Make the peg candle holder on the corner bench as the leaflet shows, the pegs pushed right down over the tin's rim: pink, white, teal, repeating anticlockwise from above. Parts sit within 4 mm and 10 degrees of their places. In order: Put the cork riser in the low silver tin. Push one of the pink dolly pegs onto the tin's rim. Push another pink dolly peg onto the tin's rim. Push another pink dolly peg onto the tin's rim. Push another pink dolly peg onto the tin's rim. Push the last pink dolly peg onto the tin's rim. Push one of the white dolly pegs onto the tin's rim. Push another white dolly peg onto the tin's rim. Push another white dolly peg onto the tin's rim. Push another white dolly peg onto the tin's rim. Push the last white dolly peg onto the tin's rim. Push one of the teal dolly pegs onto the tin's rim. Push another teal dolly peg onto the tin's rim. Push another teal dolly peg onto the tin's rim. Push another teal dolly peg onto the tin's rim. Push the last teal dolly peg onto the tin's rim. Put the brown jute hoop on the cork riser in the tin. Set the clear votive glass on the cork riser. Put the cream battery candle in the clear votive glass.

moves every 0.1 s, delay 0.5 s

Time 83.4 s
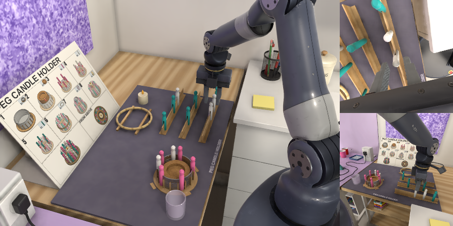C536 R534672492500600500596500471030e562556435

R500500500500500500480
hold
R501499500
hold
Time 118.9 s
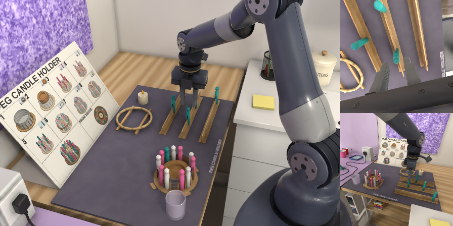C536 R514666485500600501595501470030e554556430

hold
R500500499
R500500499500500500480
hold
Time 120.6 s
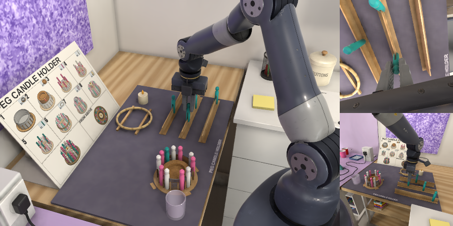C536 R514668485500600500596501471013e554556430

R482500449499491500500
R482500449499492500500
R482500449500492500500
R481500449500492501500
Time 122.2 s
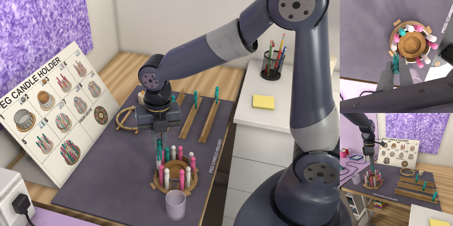C536 R491658419500600501598500520013e554546398

R501502500500499501500
R501506500
R501508501500499500500
R500509501
R500512500
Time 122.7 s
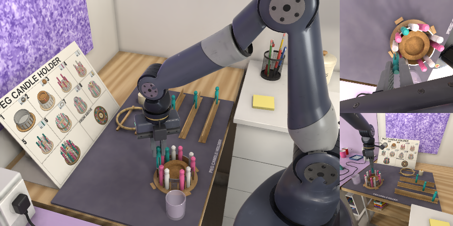C536 R490661419500600500598500522013e552546399

R501516500
R501519500
R501520500
R501516500
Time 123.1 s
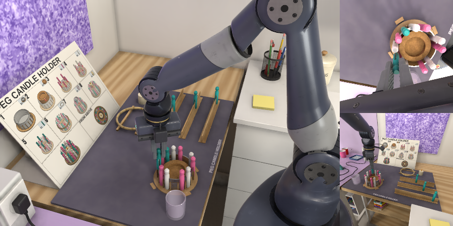C536 R490664419500600500597500523013e550547400

R501510501
R501504501501500501500
hold
hold
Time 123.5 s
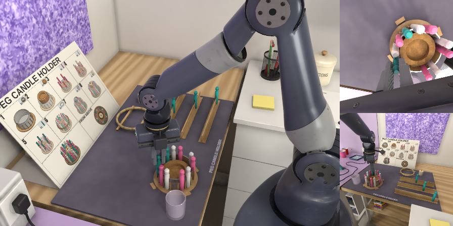C536 R490673419500600500597500523013e545550401

R501502500500500500514
R501502500500500500511
hold
hold
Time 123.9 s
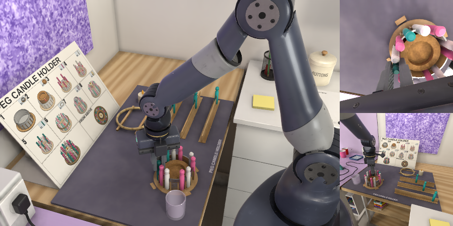C536 R490675419499600501597501523013e543551402

R501497501
R501491501
R501484501
R502474506500502500500
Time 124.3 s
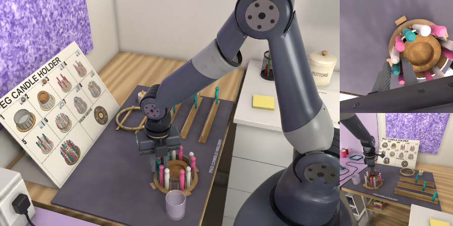C536 R490676419499600501597501523024e543551402

R503469514500505500506
R505478529499507500500
R507491544499508500500
R508499551500508499500
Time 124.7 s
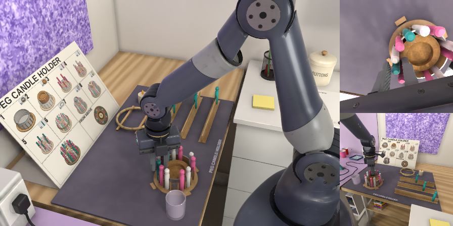C536 R490673419499600501597501523024e546550401

R507500551500508500500
R507500550500509500500
R508500550500509500500
R508500550500508500500
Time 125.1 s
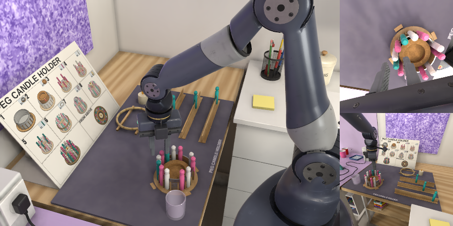C536 R492663428499600500599501516030e551548404

R508501550501509500500
R508502551501509500500
R507502550501509500500
R508502550500509500500
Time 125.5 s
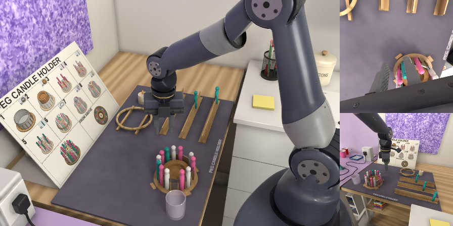C536 R494663451499600500600501502030e549551414

R508502550500509500500
R507502549501509500500
R507502545501509500500
R506502534501507500500
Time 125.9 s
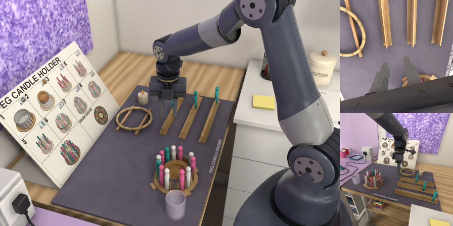C536 R497664475499600500599501488030e548557426

R504501521501504500500
R501500510
R501499503
R501499499500500500500
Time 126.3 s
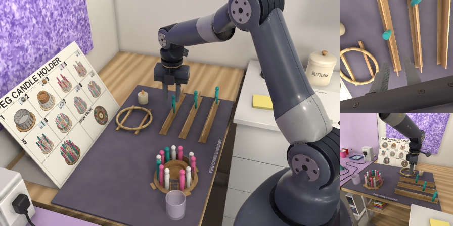C536 R500666497499600500597500474030e546565438

hold
R500501499
R501507499
R501514498
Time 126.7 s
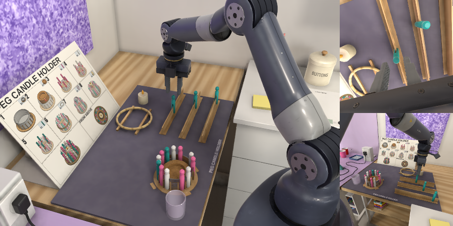C536 R501666503500600500596500471030e546568441

R501519498
R501520499
R500513500
R501506500
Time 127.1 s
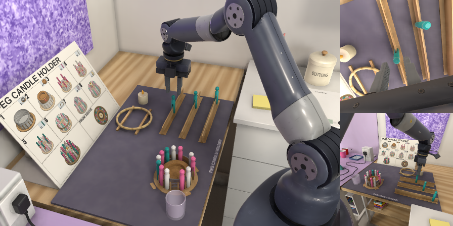C536 R501667502500600500596500471030e546568442

hold
hold
R500499499500501500480
hold
